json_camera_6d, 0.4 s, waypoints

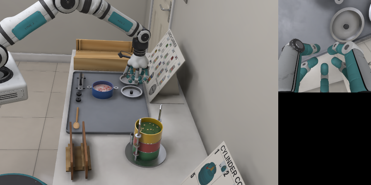R -14 -61 1699, -10 84 53, 96 -6 28, 34, tips 0 -29 145, 22 -7 144, 14 19 144, -14 19 144, -22 -7 144. Base. Camera 997, 9 -84 -53
{"arm": {"position": [-0.014, -0.061, 1.699], "rotation": [-0.266, -0.534, 0.803, 0.959, -0.060, 0.278], "gripper": 0.034, "thumb": [0.000, -0.029, 0.145], "index": [0.022, -0.007, 0.144], "middle": [0.014, 0.019, 0.144], "ring": [-0.014, 0.019, 0.144], "little": [-0.022, -0.007, 0.144]}, "base": [0.000, 0.000, 0.000]}

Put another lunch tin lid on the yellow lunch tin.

{"arm": {"position": [-0.039, -0.036, 1.819], "rotation": [-0.170, -0.536, 0.827, 0.981, -0.011, 0.195], "gripper": 0.044, "thumb": [0.000, -0.029, 0.146], "index": [0.028, -0.009, 0.146], "middle": [0.018, 0.024, 0.146], "ring": [-0.017, 0.025, 0.147], "little": [-0.028, -0.009, 0.147]}, "base": [0.000, 0.000, 0.000]}
